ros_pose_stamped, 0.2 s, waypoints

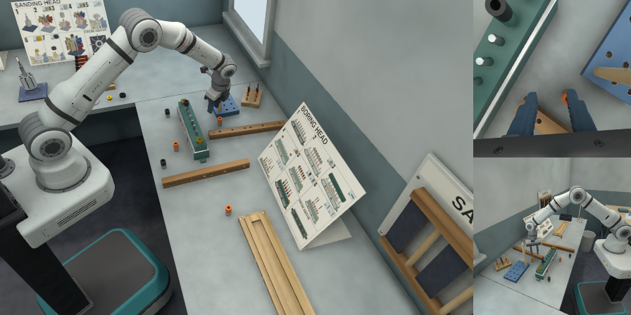R 676 -39 107, -5 23 -97, 98 17 -1, 35. Base. Camera -95 -858 1019, 51 45 -73, 69 -72 4
pose: {position: {x: 0.6765, y: -0.0388, z: 0.1070}, orientation: {x: -0.639, y: -0.760, z: -0.074, w: 0.094}}
gripper: {position: 0.0350}
base: {forward: 0.0000, left: 0.0000, turn_left: 0.000}

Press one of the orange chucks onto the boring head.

pose: {position: {x: 0.6937, y: -0.0470, z: 0.0897}, orientation: {x: -0.580, y: -0.801, z: -0.084, w: 0.121}}
